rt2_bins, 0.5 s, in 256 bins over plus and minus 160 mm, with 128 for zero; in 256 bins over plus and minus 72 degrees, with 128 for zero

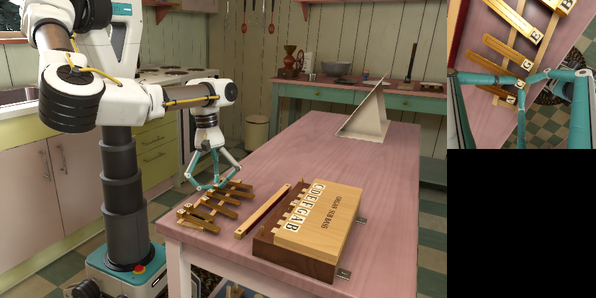R 421 -55 -10, 17 -2 -99, -98 10 -17, 18, tips 0 -17 165, 13 7 165, -13 8 165. Base. Camera 804 -779 438, -42 84 -35, 89 45 1

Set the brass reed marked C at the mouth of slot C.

0 158 142 170 128 131 130 250 128 128 128 128 128 128 128 128 128 128 128 128
